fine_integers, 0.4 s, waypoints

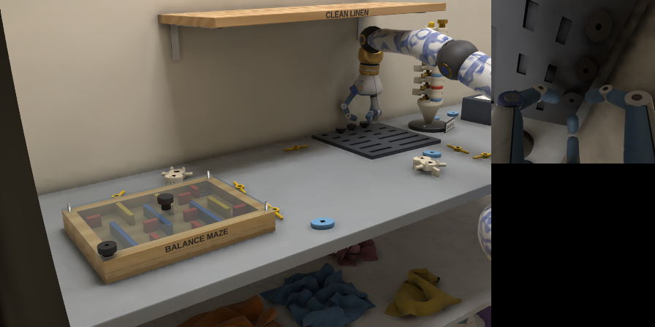R 709 2 30, 7 1 -100, 98 -16 7, 41, tips 0 -29 133, 25 14 132, -25 14 133. Base. Camera -464 1140 433, 81 -49 -32, -52 -85 -3
70909,157,2964,23623,20047,957,4122,0,-2859,13271,2489,1418,13243,-2496,1396,13291,0,0,0

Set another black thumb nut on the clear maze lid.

70739,262,1364,23679,20094,797,2656,0,-2118,13269,1829,1082,13244,-1663,966,13293,1,-28,-1
